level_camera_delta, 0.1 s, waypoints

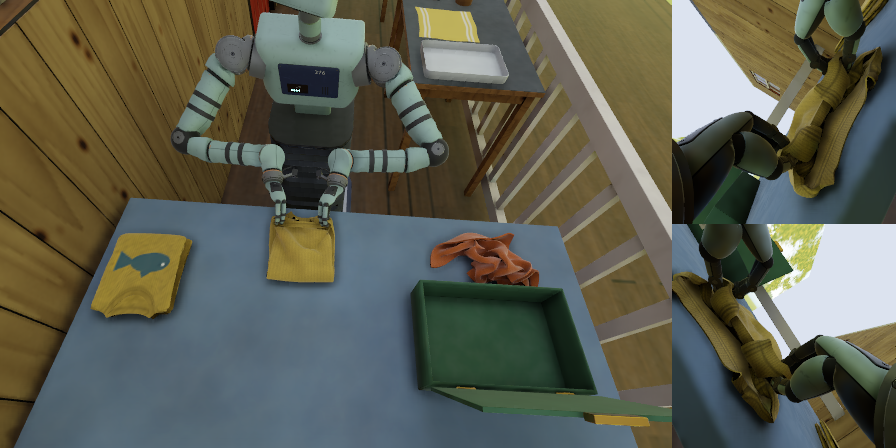R -128 863 551, -2 79 -62, 27 -59 -76, 0, tips 14 37 102, 18 50 105, 3 50 105. L 12 863 546, -3 79 -61, 34 58 74, 1, tips 13 -35 103, 18 -49 105, 4 -48 104. Base. Camera 1697, 4 85 53, 100 -5 0

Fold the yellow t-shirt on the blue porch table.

R499505501501500501499t501511495i499489496m500495498 L500506500502500500499t501487495i499510496m500505498 B500500500
